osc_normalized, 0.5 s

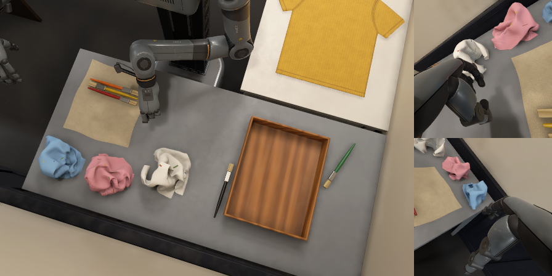R 407 -409 201, 0 0 -100, 91 42 0, 96, tips 17 -13 122, 29 106 123, 6 107 125, -18 107 121. L 399 49 91, 0 0 -100, -92 -38 0, 14, tips 17 -25 108, 26 -68 109, 6 -44 75, -13 -40 67. Base. Camera 647 347 1165, -19 -6 -98, -30 95 0

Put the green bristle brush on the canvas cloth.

[0.000, 0.000, 0.000, 0.000, 0.000, 0.000, -1.00, 0.000, 0.000, 0.000, 0.000, 0.000, 0.000, 0.000, 0.000, 0.000, 0.000, 0.000, 0.000, 0.095, 0.661, 0.089, -0.007, -0.010, 0.197, 0.70, 0.000, 0.000, 0.000, 0.000, 0.000, 0.000, 0.000, 0.000, 0.000, 0.000, 0.000, 0.000, 0.000, 0.000, 0.000]
